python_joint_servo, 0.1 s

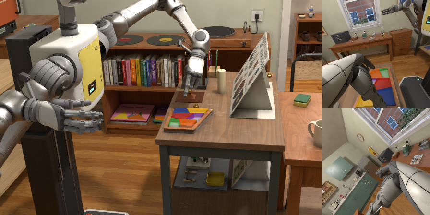R joints -30 33 81 139 -88 61 -102, 297 -465 344, 83 55 -10, 55 -83 -3, 104, tips 9 -10 133, 25 112 135, 7 113 135, -11 113 131. L joints 95 80 -119 114 -25 42 116, 442 193 129, -37 -15 -92, -28 96 -4, 69, tips 9 7 134, 16 -110 135, 7 -47 80, -11 -43 71. Torso joints 705. Base. Camera 716 -1454 827, -20 88 -42, 98 20 -5
right.servo_j([-0.530, 0.574, 1.406, 2.424, -1.532, 1.071, -1.786])
right.gripper.move(0.104)
right.move_thumb(0.009, -0.010, 0.133)
right.move_index(0.025, 0.112, 0.135)
right.move_middle(0.007, 0.113, 0.135)
right.move_ring(-0.011, 0.113, 0.131)
left.servo_j([1.650, 1.404, -2.071, 1.991, -0.436, 0.728, 2.028])
left.gripper.move(0.069)
left.move_thumb(0.009, 0.007, 0.134)
left.move_index(0.016, -0.110, 0.135)
left.move_middle(0.007, -0.047, 0.080)
left.move_ring(-0.011, -0.043, 0.071)
torso.move(0.705)
base.move(0.000, 0.000, 0.000)

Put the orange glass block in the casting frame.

right.servo_j([-0.530, 0.575, 1.406, 2.425, -1.533, 1.071, -1.784])
left.servo_j([1.642, 1.579, -2.086, 2.039, -0.432, 0.729, 2.053])
left.gripper.move(0.070)
left.move_thumb(0.009, 0.008, 0.134)
left.move_index(0.016, -0.110, 0.136)
